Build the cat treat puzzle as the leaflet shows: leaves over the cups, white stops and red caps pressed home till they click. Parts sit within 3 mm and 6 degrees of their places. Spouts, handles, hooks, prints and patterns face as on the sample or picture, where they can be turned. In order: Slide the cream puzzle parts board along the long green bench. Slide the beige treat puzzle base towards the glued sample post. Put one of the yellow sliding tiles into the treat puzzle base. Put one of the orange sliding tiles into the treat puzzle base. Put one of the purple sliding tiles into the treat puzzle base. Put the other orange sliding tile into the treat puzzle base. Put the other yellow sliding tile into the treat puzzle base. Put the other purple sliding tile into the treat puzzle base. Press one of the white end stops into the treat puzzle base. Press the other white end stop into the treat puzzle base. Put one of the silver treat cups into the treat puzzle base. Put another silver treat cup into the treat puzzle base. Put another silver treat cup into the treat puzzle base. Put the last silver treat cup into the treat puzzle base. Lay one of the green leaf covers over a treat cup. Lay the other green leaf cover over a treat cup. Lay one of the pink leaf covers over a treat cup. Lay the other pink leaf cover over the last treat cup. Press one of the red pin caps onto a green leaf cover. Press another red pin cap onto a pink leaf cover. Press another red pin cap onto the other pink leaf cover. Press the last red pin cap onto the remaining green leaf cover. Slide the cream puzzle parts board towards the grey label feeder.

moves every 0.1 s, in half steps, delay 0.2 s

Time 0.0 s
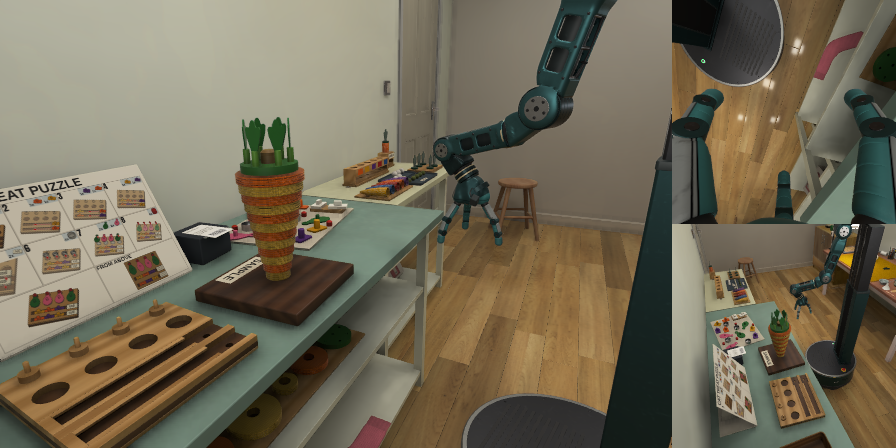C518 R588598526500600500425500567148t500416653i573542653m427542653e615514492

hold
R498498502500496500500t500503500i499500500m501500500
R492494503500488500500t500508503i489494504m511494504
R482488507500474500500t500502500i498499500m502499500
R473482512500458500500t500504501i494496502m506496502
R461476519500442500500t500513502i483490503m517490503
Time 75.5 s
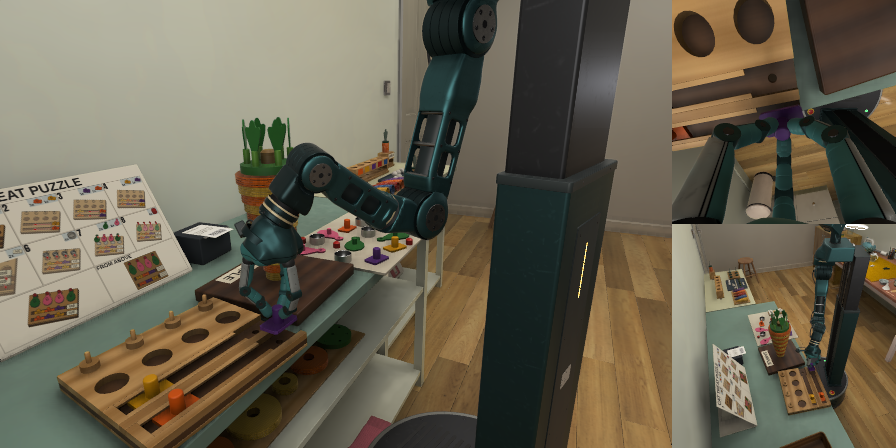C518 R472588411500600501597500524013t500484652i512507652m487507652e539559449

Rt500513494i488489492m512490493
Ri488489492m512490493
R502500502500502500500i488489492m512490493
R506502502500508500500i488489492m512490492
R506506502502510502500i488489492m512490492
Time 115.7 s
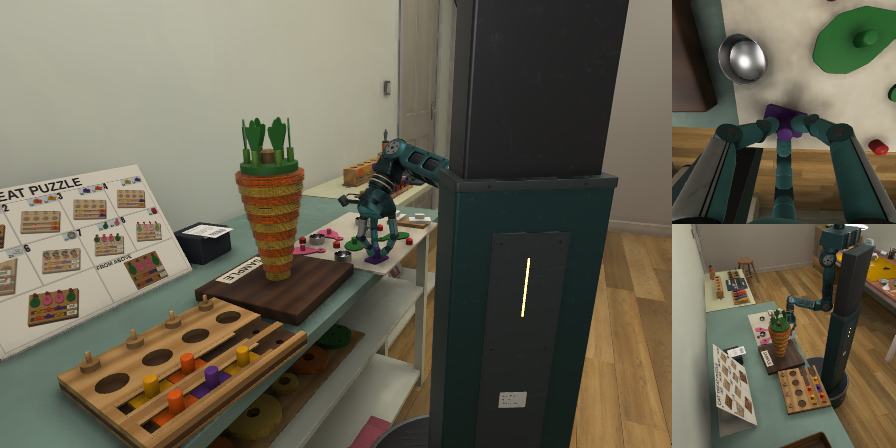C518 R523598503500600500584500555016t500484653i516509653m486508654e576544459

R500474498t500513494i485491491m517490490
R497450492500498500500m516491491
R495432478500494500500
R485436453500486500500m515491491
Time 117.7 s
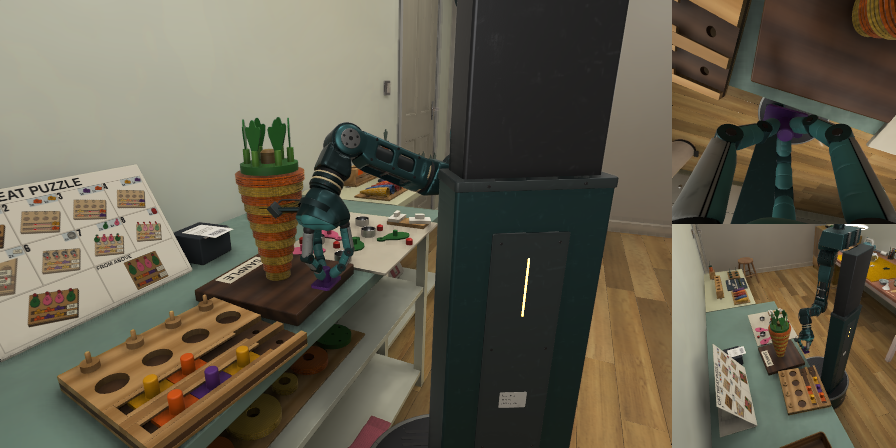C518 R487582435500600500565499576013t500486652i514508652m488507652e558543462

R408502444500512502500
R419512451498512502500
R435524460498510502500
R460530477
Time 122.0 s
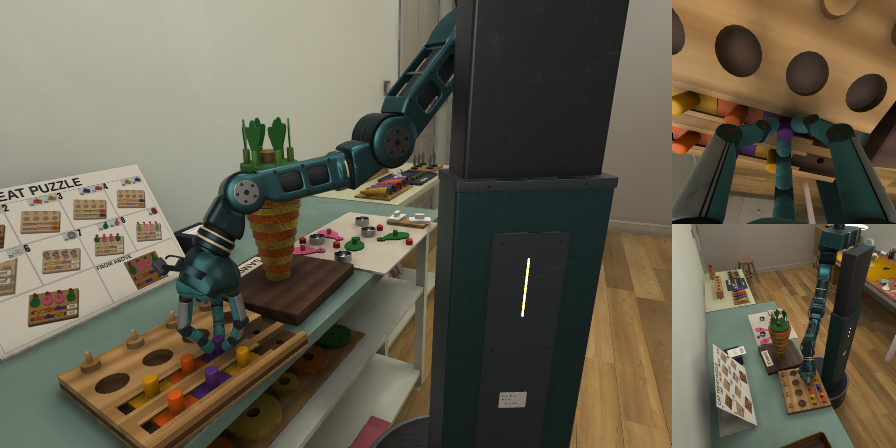C518 R449595401500600500575500566017t500484652i516509652m486508653e520523441

R513448511500498500500t500494500i505503500m494504500
R532436526500494500500t500492500i506504500m492505500
R559452548500490500500i504502500
R581476565500488500500
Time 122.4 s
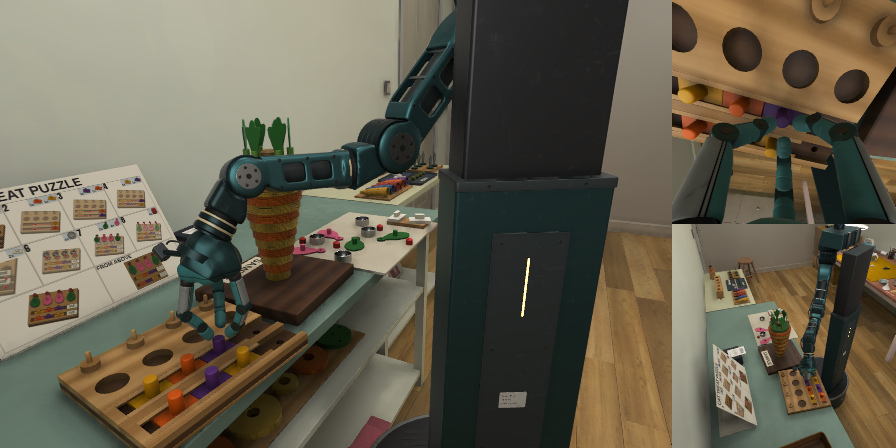C518 R452586404500600500574500568028t500478653i520512652m481511653e525527444

R591492572500484498500
R593498572500484498500t500499500
R595502570500484498500
R595502572500484498500
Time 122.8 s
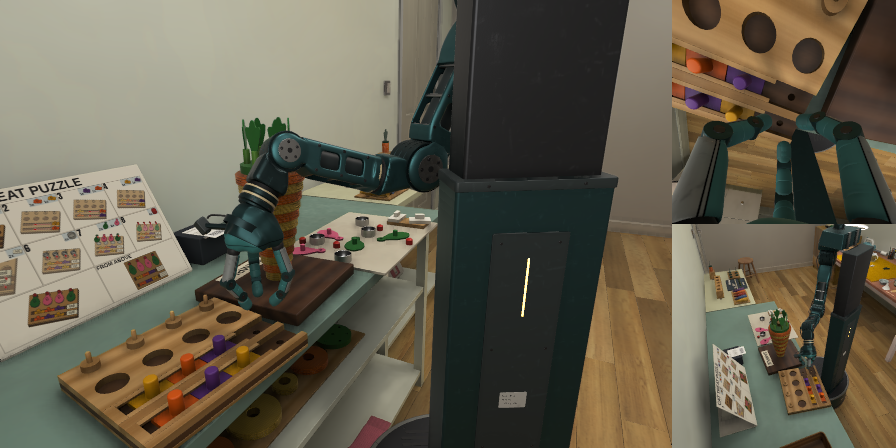C518 R469582417499600500567501575034t500475652i522513652m478513653e542538454

R595502572502482498500
R595502572502484498500
R591502574500486498500
R589500578500488498500
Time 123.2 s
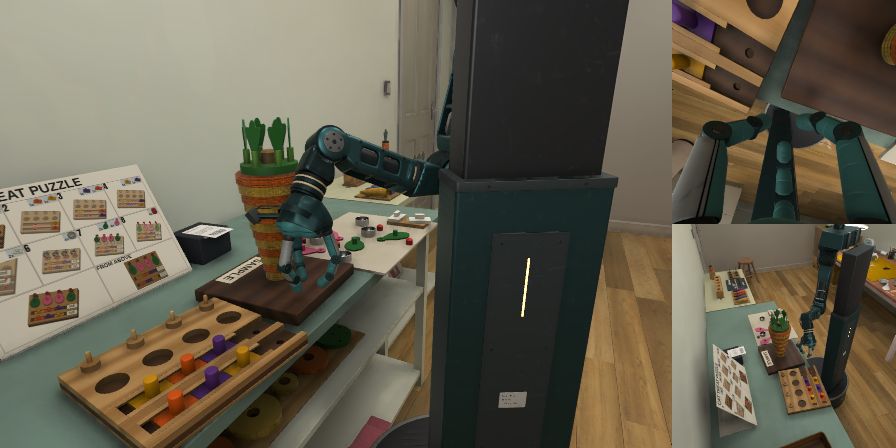C518 R489582432500600500558500582035t500474652i522513652m477513653e561544463

R584500583502490500500
R576502589
R563502596500502498500
R549500603500508498500
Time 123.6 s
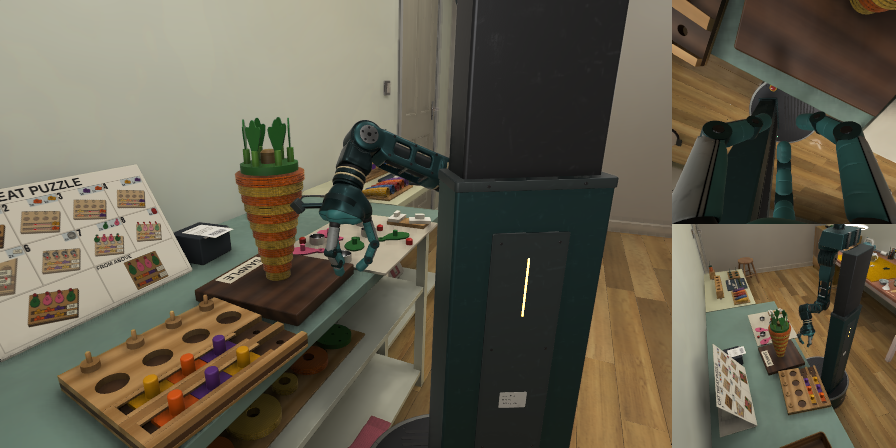C518 R506582449499600500552501585035t500474652i522513652m477513653e579544466

R531502610502514498500
R514502615502518498500
R496502617502520498500
R482500617502518498500
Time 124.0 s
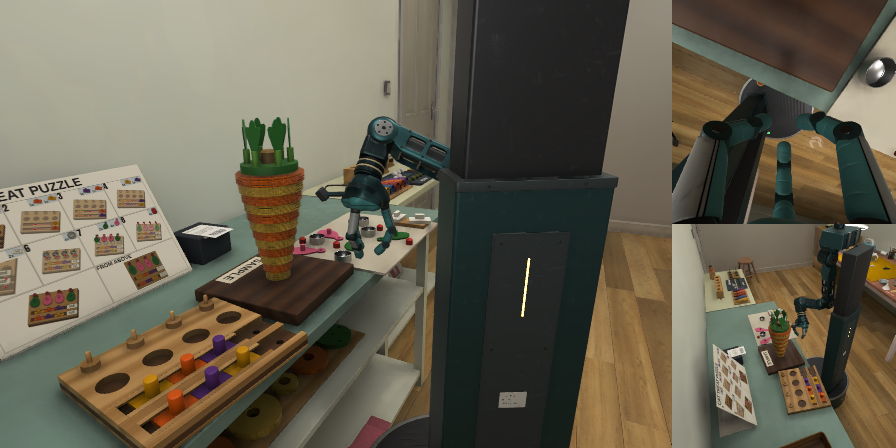C518 R514582471500600499559501581035t500474652i522513652m477513653e583543461

R470502618
R460502617502506500500
R452500616502502502500
R446496614504496504500
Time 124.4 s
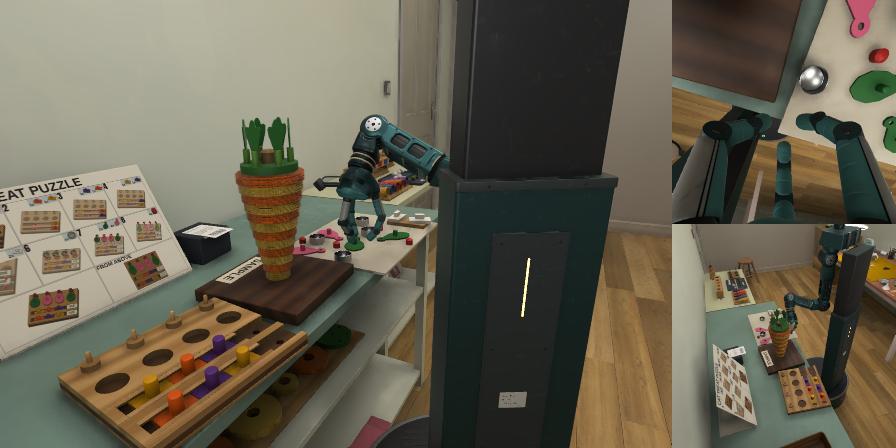C518 R509583495500600499566501575035t500474652i522513652m477513653e569544468

R438496614506492506500
R436496617506488506500
R436496621506482506500
R438494622508474505500
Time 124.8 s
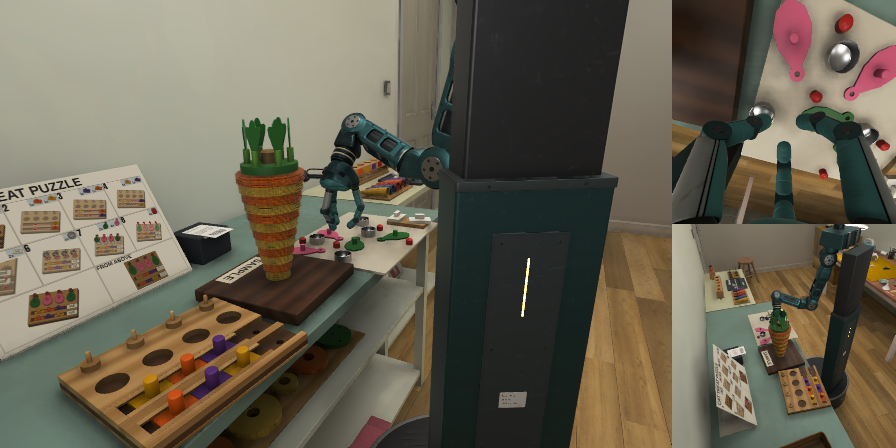C518 R496582519497600502562501578035t500474652i522513652m477513653e553540485

R444496624512464505500
R456496625516456503500
R478498622518444501500
R500498616520434499500
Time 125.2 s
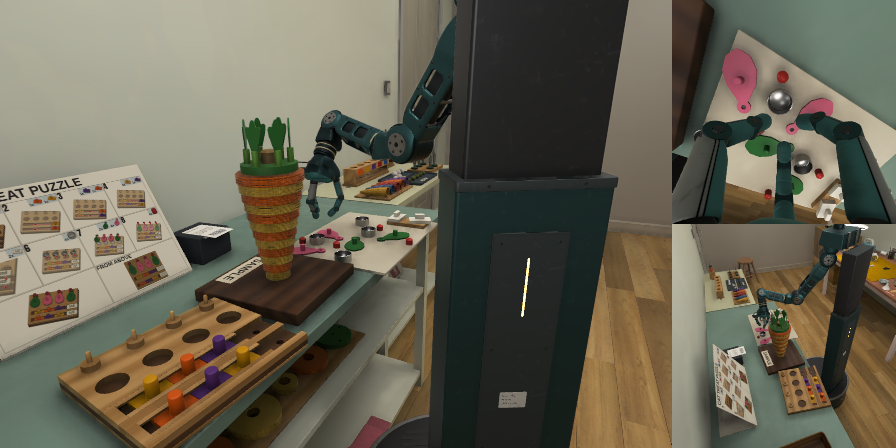C518 R485581545493599508541496591035t500474652i522513652m477513653e538527506

R529500606520422495500
R559502596521414491500
R584504585519412489500
R597506576517412487500
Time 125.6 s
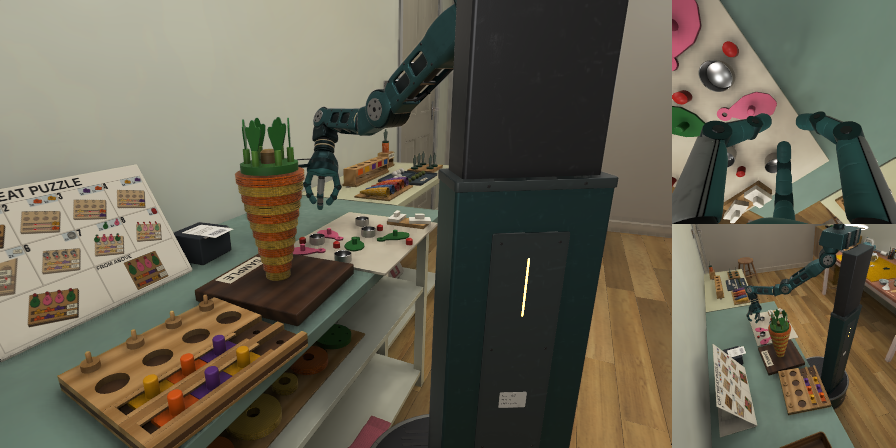C518 R490581569489598517489482598035t500474652i522513652m477513653e531509523

R607502567513412483500
R612500559509412479500
R615498544505412478500
R616500524498412476500
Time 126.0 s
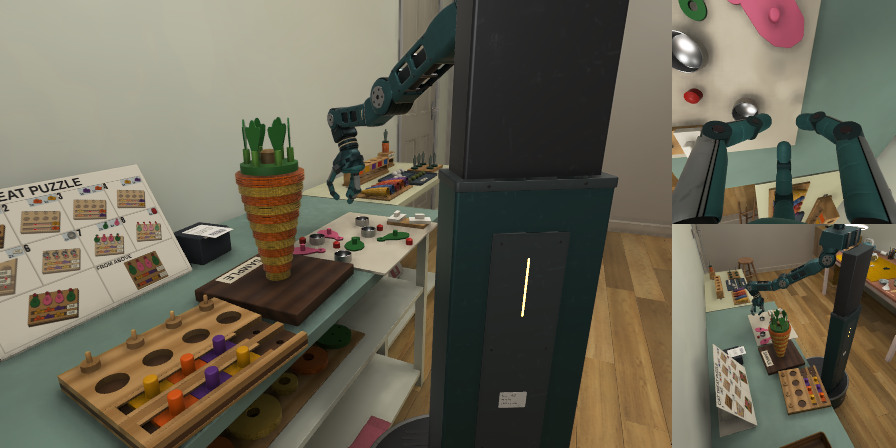C518 R511581583488597519432478570035t500474652i522513652m477513653e537506529

R616506492490418475500
R612510464482428477500
R595522453483442481500
R576536461485454489500
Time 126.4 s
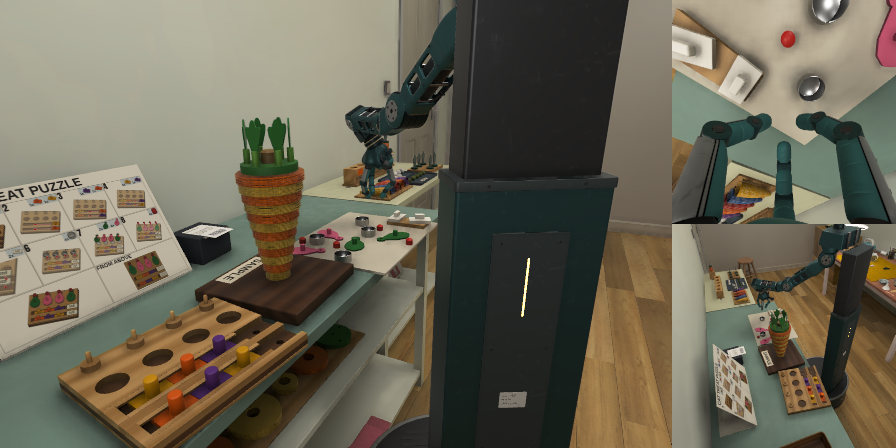C518 R535581584495600507403494522035t500474652i522513652m477513653e547518523

R545540477492470495500
R521538491498486498500
R504524498
hold
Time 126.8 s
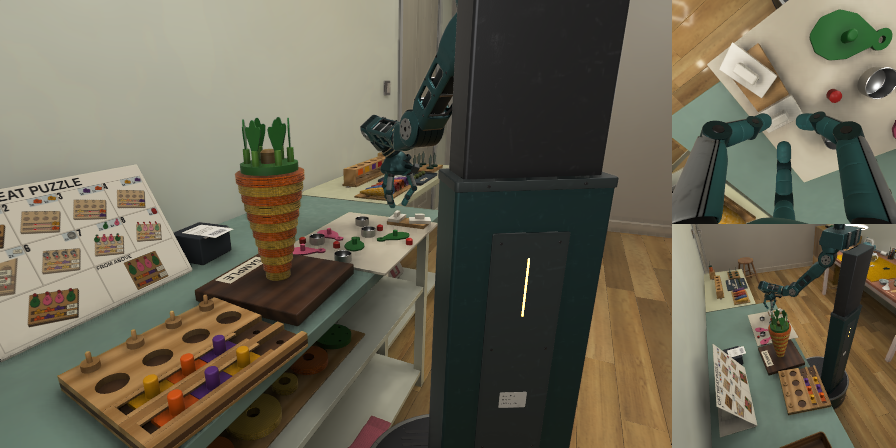C518 R546589578500600500400500498035t500474652i522513652m477513653e552525516

R498500500500500500500
hold
R500500500t500502500i499499500m502499500
R500510500t500505500i496498500m505497500
R498520500t500505500
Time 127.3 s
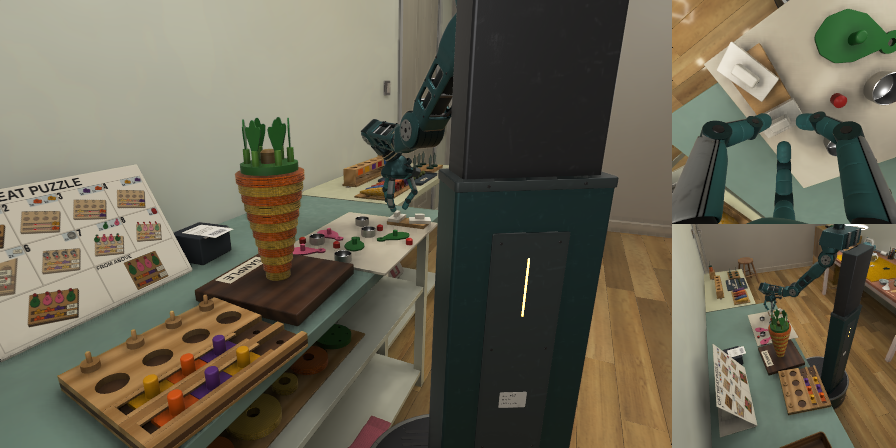C518 R546590578500600500400500498035t500474652i522513652m477513653e552525516

R498524500t500505500i496498500m505497499
R498524502t500505500i496498500m505497499
R500518500t500505500i496498500m505497500
R500510500t500505500i496498500
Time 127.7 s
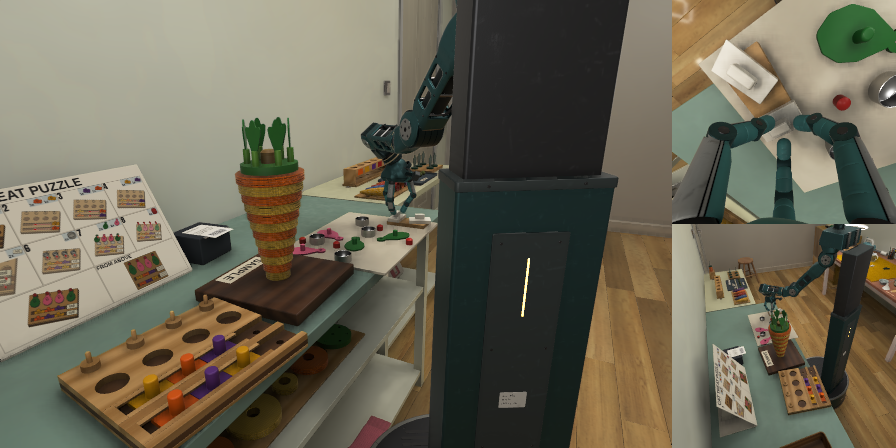C518 R546594578500600500400500498024t500480652i518510652m483510653e552524517

R500504500t500501500i496498500m504498500
Rt500499500i496498500m501500500
Ri496498500
Rt500503499i498499499m503498499
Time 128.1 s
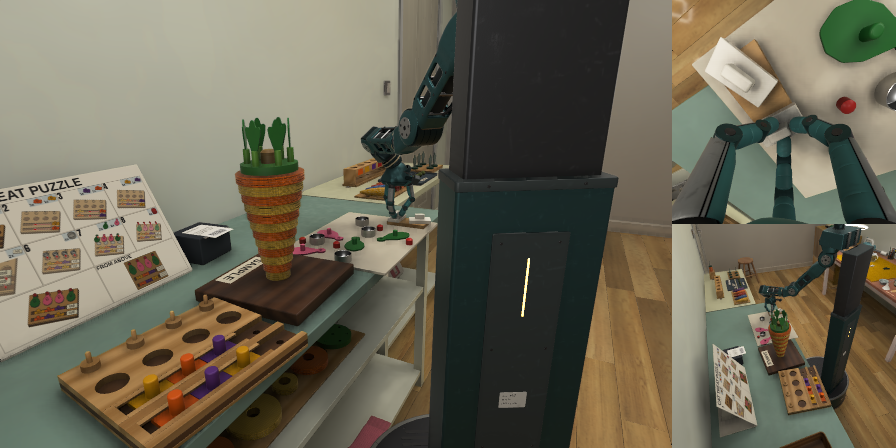C518 R546595578500600500400500498016t500483653i514508653m486508653e551524518

R500492500t500509496i492495495m510494495
R500478500t500514494i486492491m516490491
R498452496500496500500t500512495i488493493m514491492
R495432484500492500500t500510495i490494494m513492492
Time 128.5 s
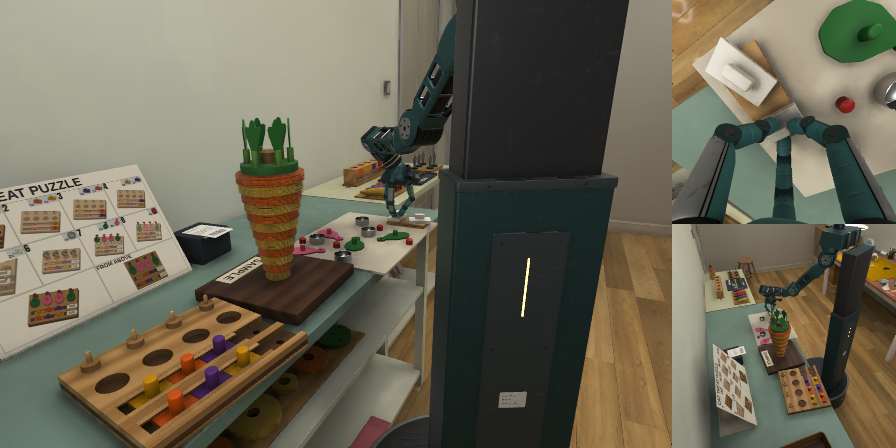C518 R546593578500600500400500498012t500485652i511507652m488507652e552524517

R483436461500476500500t500510495i489494494m513492492
R473456434500460500500t500512494i488493493m515491491
R464478410500446498500t500513493i486492491m517490489
R457492399500442498500t500514493i485491491m517489489
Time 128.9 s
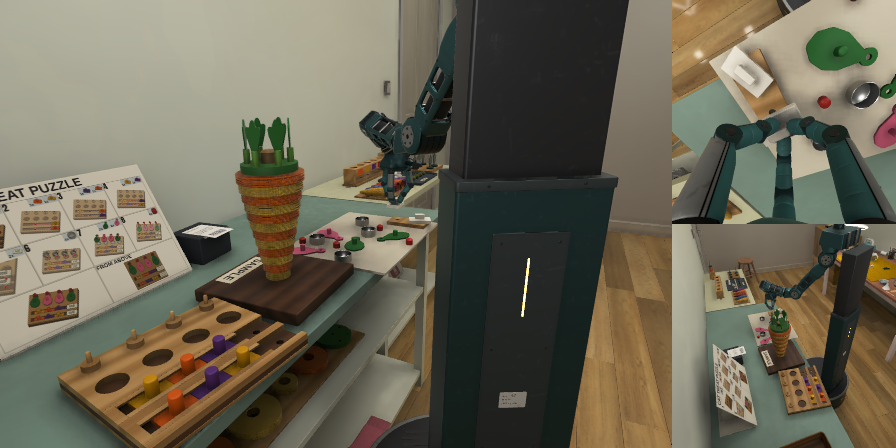C518 R542582571500600501402500482011t500485652i511506651m488507652e552531508

R455500393498442500500m517489489
R455502393498444500500m517489489
R457502395498448500500
R457500395500450500500
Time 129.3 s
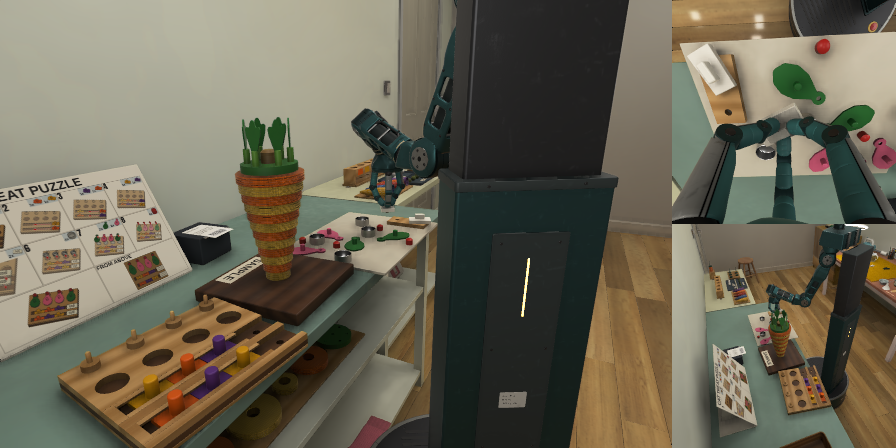C518 R533581549500600500417500444011t500485652i511506651m488507652e556540488

R457500393498452500500
R457500393498452500500
R457502393498452502500
R457502393498452502500
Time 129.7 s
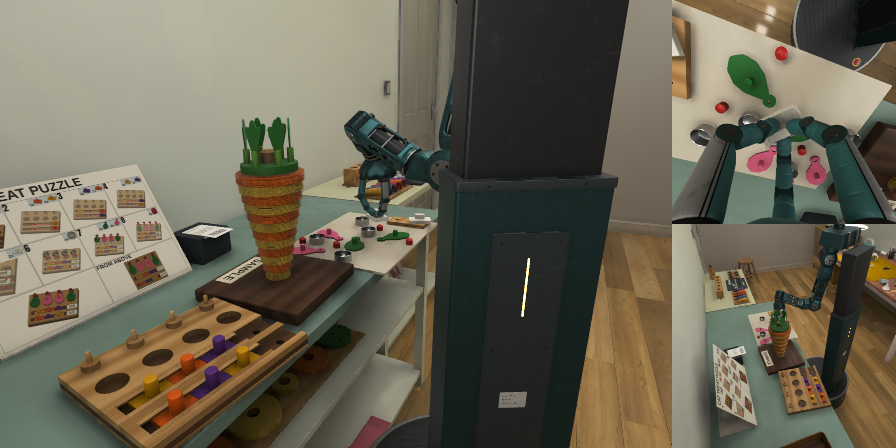C518 R524581527501600501441501419011t500485652i511506651m488507652e562544473

R457500393498452500500
R457500393498452500500i486492491m517489489
R457502393498452502500m517489489
R459502393498452502500m517489489
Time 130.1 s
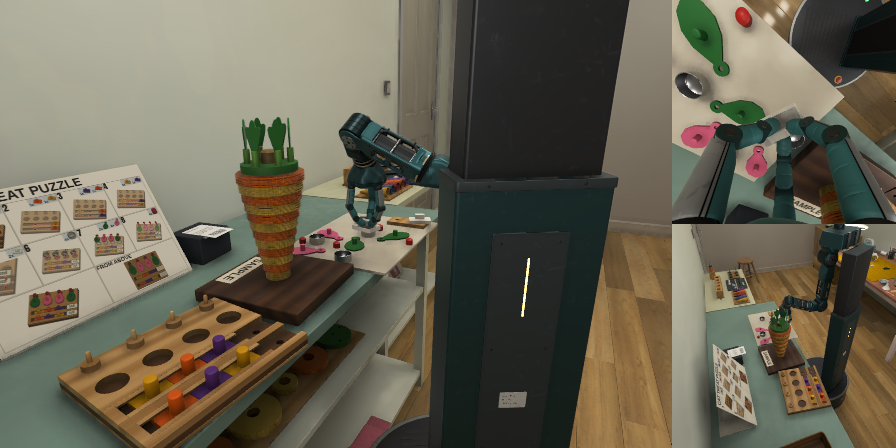C518 R515580505501600501473501404011t500485652i511506651m488507652e569544467

R459500391498450500500m517488489
R459500391498450500500i486492492m517488489
R457502391496450500500m517488489
R457502393496450500500m517488489
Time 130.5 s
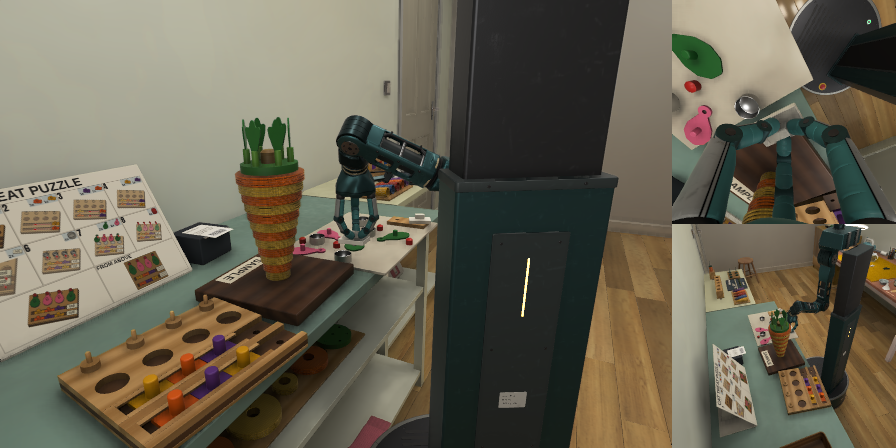C518 R507580482500600501509501400011t500485652i511506651m488507652e571544466

R457502391498452500500m517488489
R457500391498454500500m517488489
R455500393498454500500m517488489
R451500393498454500500m517488489
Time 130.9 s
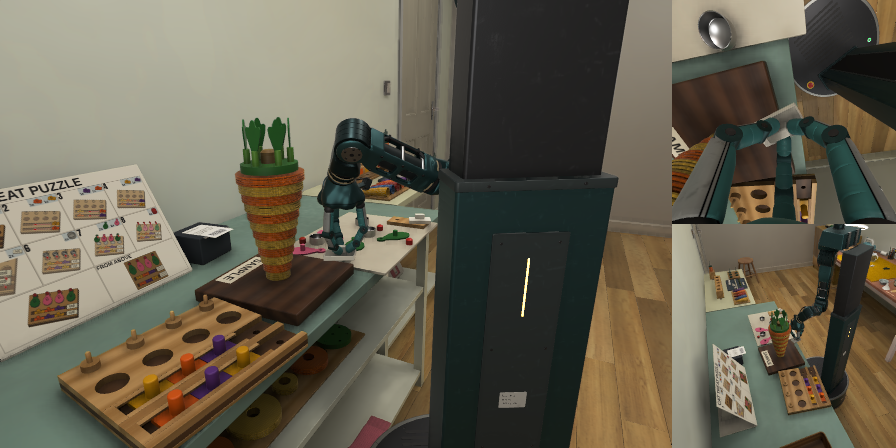C518 R499581460501600501542501409011t500485652i511506651m488507652e565544464

R447500393498452500500m517488489
R445500395498450500500m517488489
R437500404498446500500m517488489
R430500411496442500500m517488489
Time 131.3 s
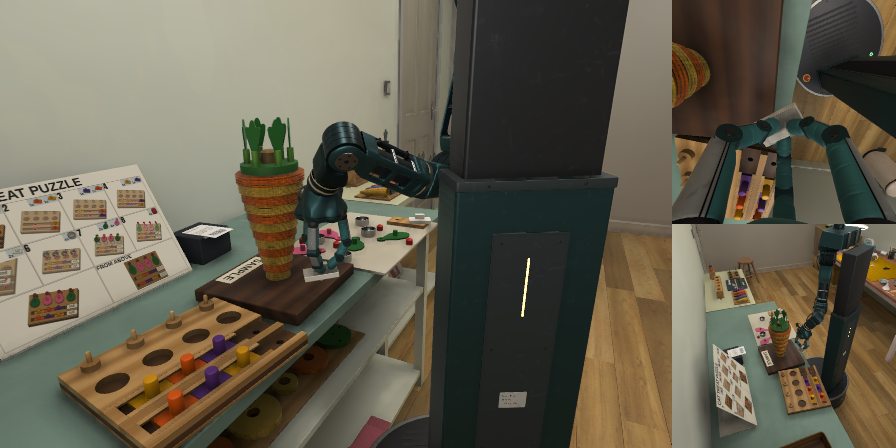C518 R488581438501600501571500429011t500485652i511506651m488507652e555542456

R417500427496436502500m517488489
R406500446498432502500m517488489
R412514468498440502500m517487489
R427532483498452502500m517487489
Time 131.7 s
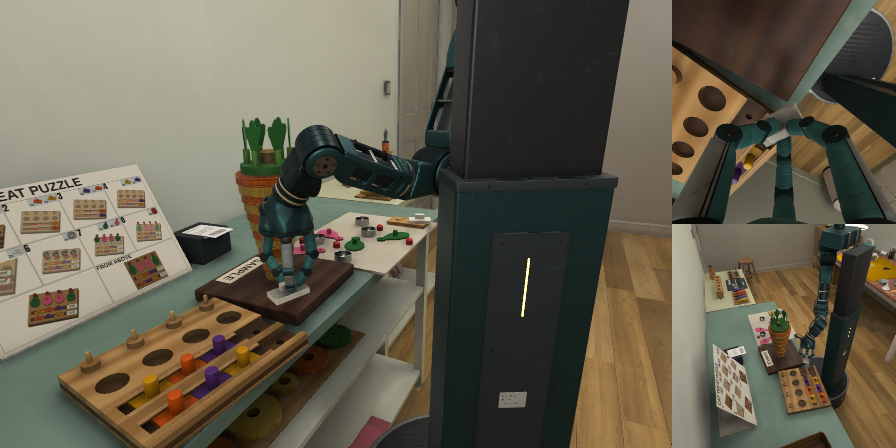C518 R472581422501600501595500467011t500485652i511506651m488507652e544538449

R456542495498472500500m517487489
R480536501498488502500m516487489
R494522502m516487489
Rt499513494i488493493m515488490
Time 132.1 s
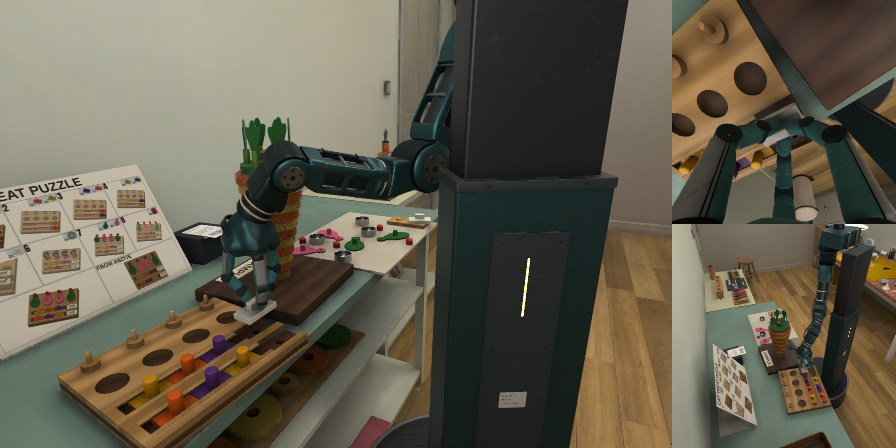C518 R462588419501600500600499491011t500485652i511506651m488507652e538535448

R500500502500500500500t499510495i492495495m511490492
R500500502m511490492
Rm511490492
Rm512490492
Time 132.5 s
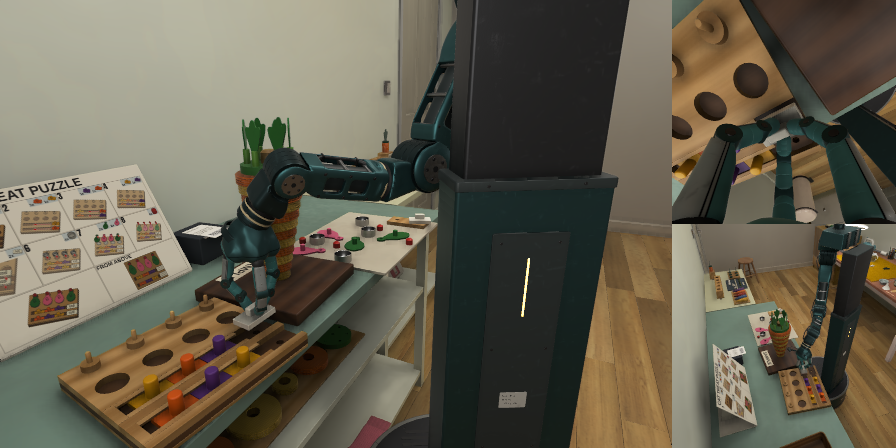C518 R462589420500600500600500491011t500485652i511507651m488507652e538536448

R502506502501500508500m512490492
R504514502499500516500i492495496m512490493
R506520502501500518500m512490493
R504518498505500514500i492495496m512490492
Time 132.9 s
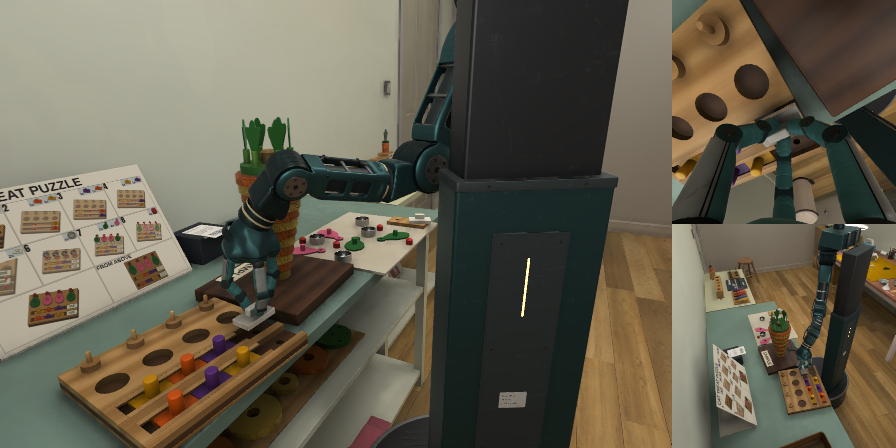C518 R462591420495600500599505491011t500485652i511507651m488507652e541537449

R506514494505500508500m512489492
R506512494m512489492
R502510496498500496500m512489492
R496508500493500490500m512489492
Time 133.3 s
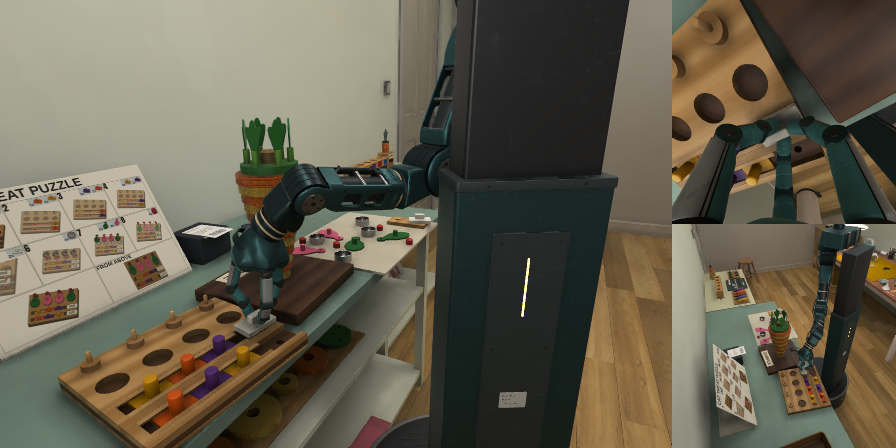C518 R463594419488599502599512491012t500485652i511507652m488507652e544538450

R494508500495500484500m512489492
R492508503499500482500m512489492
R494506500501500488500m512489492
Rm512489492
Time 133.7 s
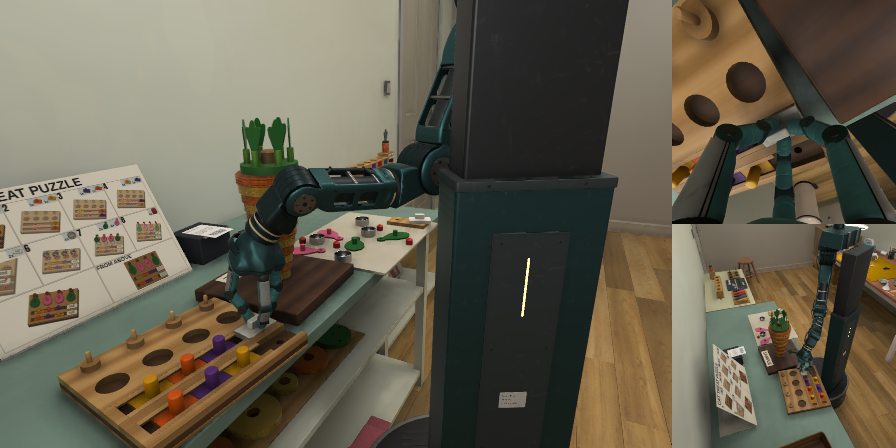C518 R462596419498600500600502491012t500485652i511507652m488507652e539536449

Rt499512494i490493494m513488491
Rt499513494i488492493m515487490
Rt499515492i484490490m517485487
R500508500t499522487i476485482m526481479
R500518500t499524485i474484480m528480476
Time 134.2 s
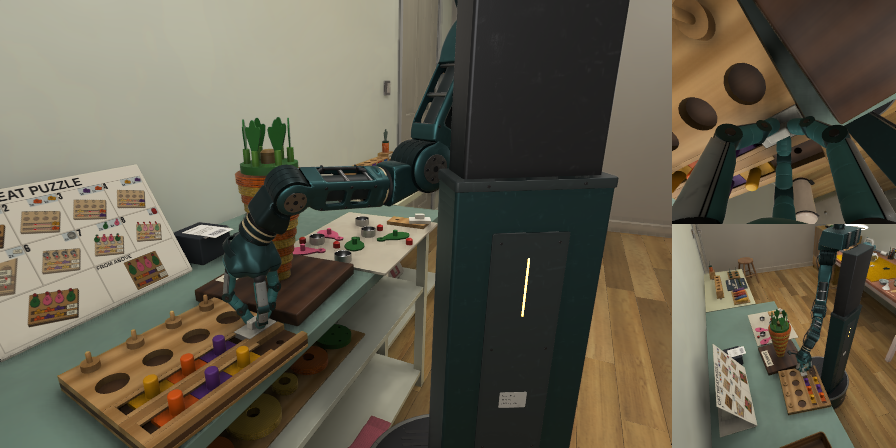C518 R462596419500600500600500491011t500485652i511506652m488507652e538536448

R500528500t499524486i474484480m528480477
R500536500500500498500i472484478
R500540500
R498538498
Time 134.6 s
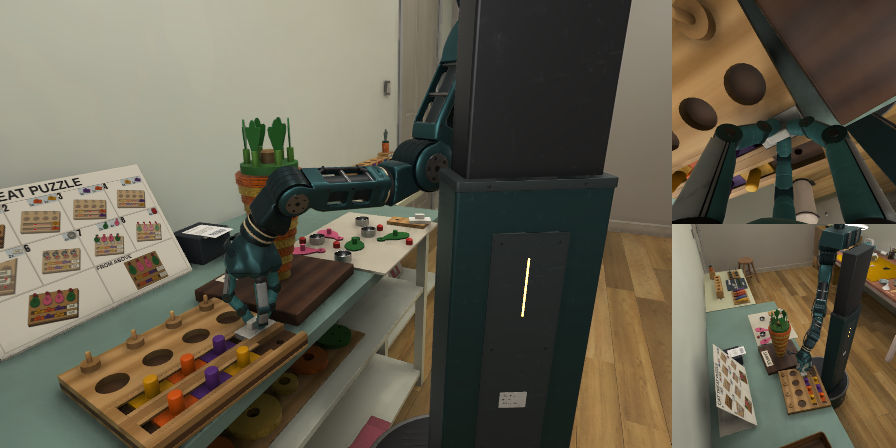C518 R462596419498600500600502491010t500486651i511506651m488507651e538535448

R498532498
R498522498
R498512498
R498504498
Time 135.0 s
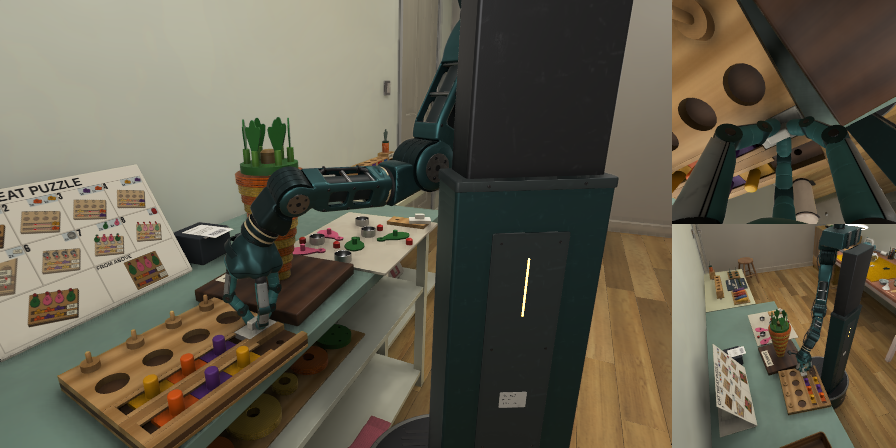C518 R462596420499600499600501491010t500486651i511506651m488507651e538535448

R498502498
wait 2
Rt500515492i482490488m519489488
R498504498t500503499i497498499m504498499
R498502498t500499500i501500500m499500500
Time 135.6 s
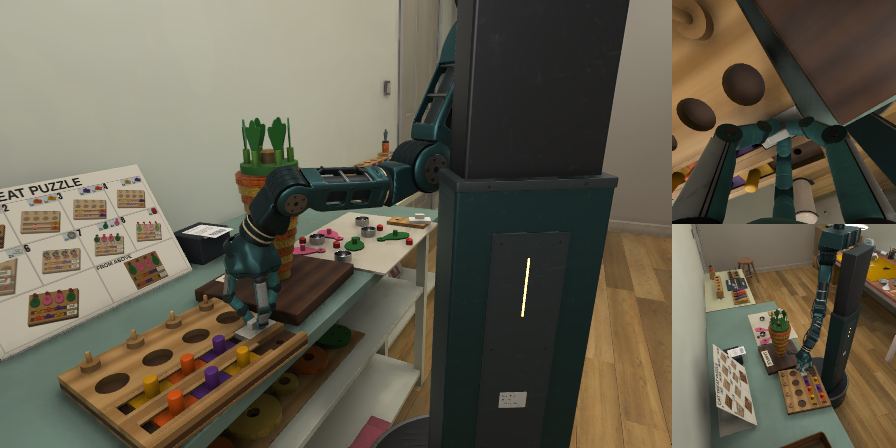C518 R462596420500600500600500491011t500485652i511506651m488507652e538536448

R498498498t500499500i501501500m499501500
R498488498t500498499i501501499m499501499
R500472498t500498499i502501499m498501499
R512448501500506500500t500492500i507504500m493504500
R528434506500514500500t500492501i509505501m491505501
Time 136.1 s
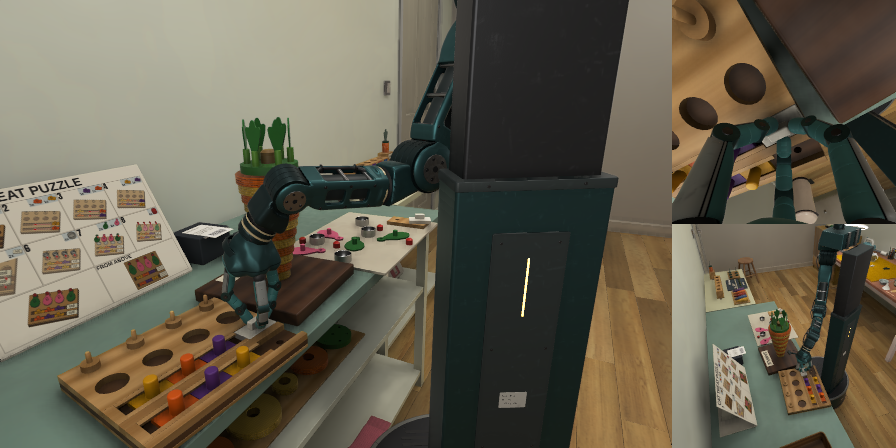C518 R462594419500600500600500491017t500482651i514508651m486508651e538536448

R557446514500528500500m493504501
R582468523502540498500
R593488540502548498500
R594498556500550498500
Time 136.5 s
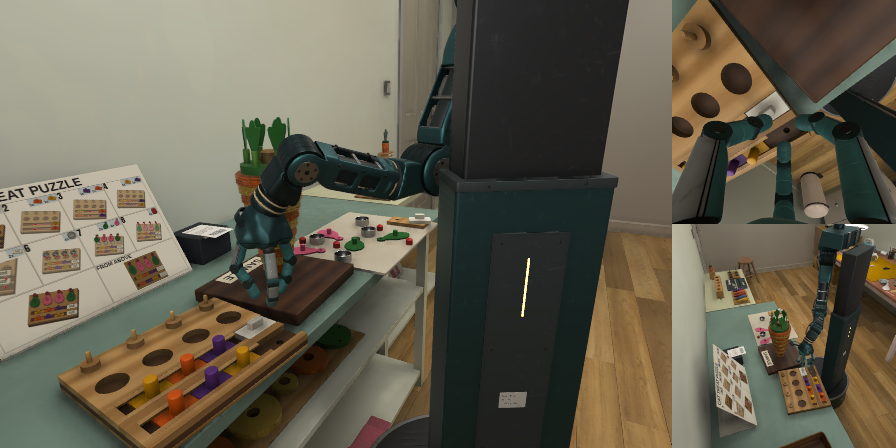C518 R472583422500600500596500473034t500475652i522513652m478513652e545539450

R585502574500548498500
R576502585502544498500
R566502594502540498500
R561502598502536500500
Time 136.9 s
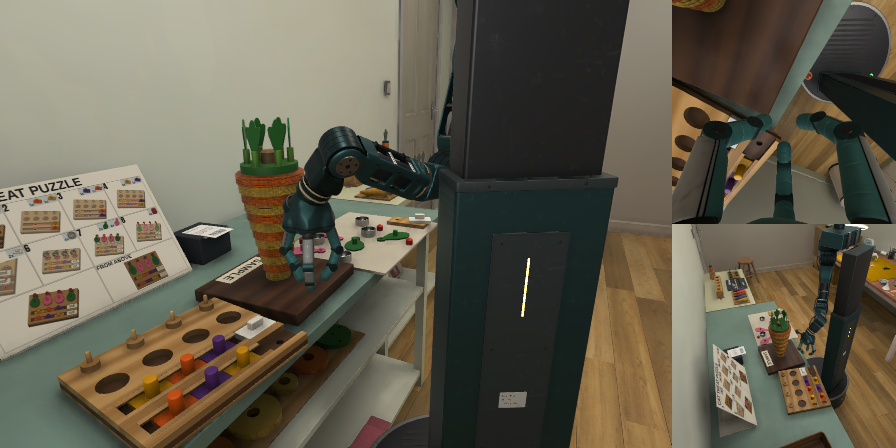C518 R490582436500600499582500443035t500475652i522513652m477513652e559543458

R555502601502532500500
R553500603502532498500
R551500603500532498500
R549500601502534500500
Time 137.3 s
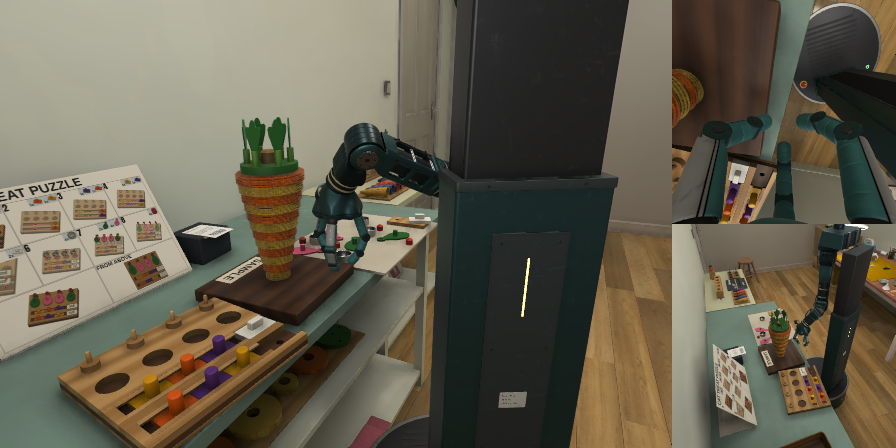C518 R502582457500600500565500424035t500475652i522513652m477513652e572544466

R549502603502534500500
R547500601502534500500
R547500601502536500500
R549500601502538500500
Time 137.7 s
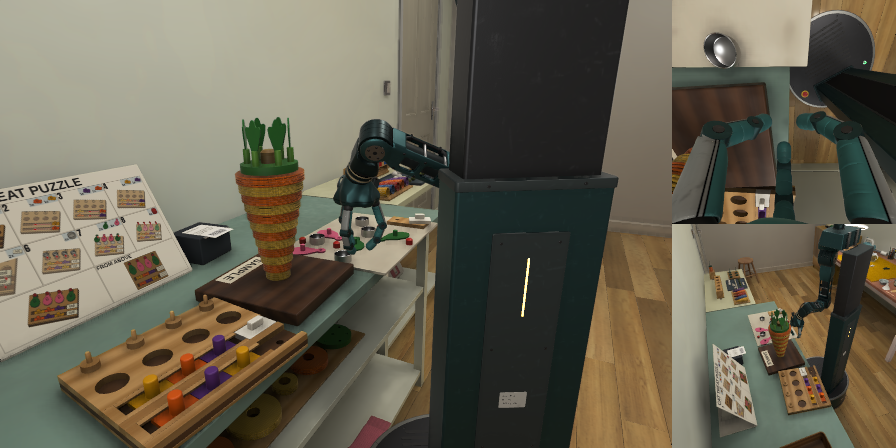C518 R512582478500600499545499411035t500475652i522513652m477513652e583544467

R549502603502538498500
R549500603502538498500
R549500601502538500500
R551500603502538500500
